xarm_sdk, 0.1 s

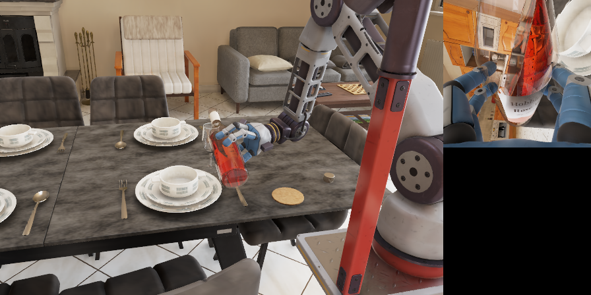R 672 324 917, -34 93 -10, 28 0 -96, 57, tips 18 -37 145, 18 36 146, -18 39 146, -18 -40 146. Base. Camera -209 543 1346, 88 -22 -42, -23 -97 3
arm.set_servo_cartesian([672.1, 324.3, 917.5, -95.9, -15.3, 21.8])
arm.set_gripper_position(382)
arm.move_thumb(18.4, -36.8, 145.5)
arm.move_index(18.4, 35.9, 146.0)
arm.move_middle(-18.4, 39.3, 146.1)
arm.move_ring(-18.4, -40.1, 146.0)
base.move(0.0, 0.0, 0.0)

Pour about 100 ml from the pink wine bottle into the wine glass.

arm.set_servo_cartesian([668.9, 324.9, 919.8, -94.3, -11.0, 21.4])
arm.set_gripper_position(285)
arm.move_thumb(18.4, -6.6, 136.3)
arm.move_index(18.4, -10.1, 127.3)
arm.move_middle(-18.4, -7.7, 128.3)
arm.move_ring(-18.4, 5.3, 130.5)
base.move(0.0, -0.2, 0.0)
